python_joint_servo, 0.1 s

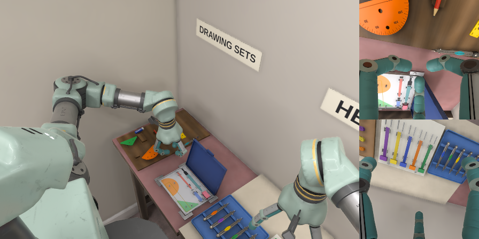R joints 98 12 -90 91 -119 112 133, 482 9 895, 0 0 -100, 0 100 0, 142, tips 0 -82 147, 71 41 147, -71 41 147. L joints 36 81 -51 108 -129 86 54, 389 479 717, 11 -2 -99, 60 80 5, 27, tips 0 22 132, 18 -11 132, -19 -10 132. Torso joints 244. Base. Camera 139 -168 1505, 29 68 -67, 91 -41 -2
right.servo_j([1.712, 0.204, -1.565, 1.594, -2.072, 1.955, 2.325])
right.gripper.move(0.142)
right.move_thumb(0.000, -0.082, 0.147)
right.move_index(0.071, 0.041, 0.147)
right.move_middle(-0.071, 0.041, 0.147)
left.servo_j([0.625, 1.411, -0.883, 1.893, -2.254, 1.508, 0.942])
left.gripper.move(0.027)
left.move_thumb(0.000, 0.022, 0.132)
left.move_index(0.018, -0.011, 0.132)
left.move_middle(-0.019, -0.010, 0.132)
torso.move(0.244)
base.move(0.000, 0.000, 0.000)

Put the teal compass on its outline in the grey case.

right.servo_j([1.712, 0.204, -1.565, 1.595, -2.072, 1.955, 2.326])
left.servo_j([0.768, 1.318, -0.949, 1.696, -2.240, 1.614, 0.205])
left.move_thumb(0.000, 0.021, 0.132)
left.move_index(0.019, -0.010, 0.132)
